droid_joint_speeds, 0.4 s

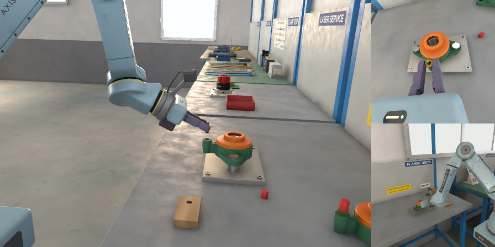R joints 61 34 26 129 -145 71 -46, 380 -419 94, 12 -88 -46, -99 -13 -1, 15. Torso joints 514. Camera -343 -457 313, 95 11 -28, 12 -99 2

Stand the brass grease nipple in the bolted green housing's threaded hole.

[-0.03, 0.11, -0.05, 0.02, -0.12, 0.09, 0.08, 0.87, 0.000]
